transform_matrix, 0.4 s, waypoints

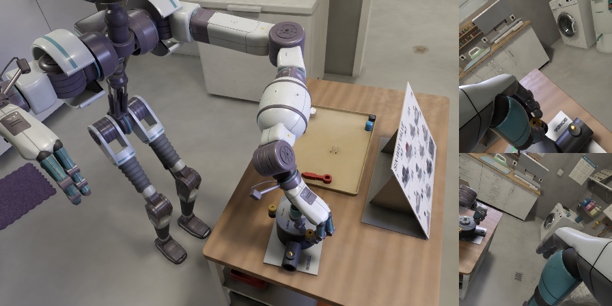R 496 -455 1293, 0 0 -100, 100 0 0, 119, tips 21 -14 152, 30 130 154, 6 130 155. L 858 -65 920, 0 1 -100, -100 -10 0, 17, tips 23 -39 153, 33 -76 154, 9 -77 154. Base. Camera 1124 -569 1795, -52 49 -69, 76 64 -12
right matrix: 0.000 1.000 0.002 0.496 1.000 0.000 0.002 -0.455 0.002 0.002 -1.000 1.293; gripper: 0.119; thumb: 0.021 -0.014 0.152; index: 0.030 0.130 0.154; middle: 0.006 0.130 0.155
left matrix: 0.095 -0.995 -0.004 0.858 -0.995 -0.095 0.014 -0.065 -0.015 0.003 -1.000 0.920; gripper: 0.017; thumb: 0.023 -0.039 0.153; index: 0.033 -0.076 0.154; middle: 0.009 -0.077 0.154
base: 0.000 0.000 0.000

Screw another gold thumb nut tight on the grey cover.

right matrix: 0.000 1.000 0.001 0.496 1.000 0.000 0.000 -0.455 0.000 0.001 -1.000 1.293
left matrix: -0.531 -0.847 -0.001 0.859 -0.847 0.531 -0.001 -0.064 0.002 0.000 -1.000 0.921; gripper: 0.002; thumb: 0.022 -0.051 0.150; index: 0.032 -0.072 0.153; middle: 0.009 -0.072 0.152
